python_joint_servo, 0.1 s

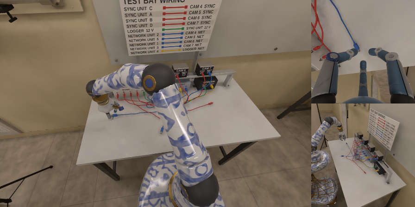R joints -17 43 36 89 -40 53 -58, 496 340 900, 18 0 -98, -57 82 -10, 32, tips 0 -24 147, 21 12 147, -21 12 147. Torso joints 504. Base. Head -8 50. Camera 16 141 1524, 64 -9 -77, -14 -99 0
arm.servo_j([-0.291, 0.749, 0.637, 1.547, -0.699, 0.929, -1.004])
arm.gripper.move(0.032)
arm.move_thumb(0.000, -0.024, 0.147)
arm.move_index(0.021, 0.012, 0.147)
arm.move_middle(-0.021, 0.012, 0.147)
torso.move(0.504)
base.move(0.000, 0.000, 0.000)
head.move(-0.140, 0.872)

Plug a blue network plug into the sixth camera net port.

arm.servo_j([-0.213, 0.794, 0.721, 1.507, -0.687, 0.974, -1.299])
arm.gripper.move(0.033)
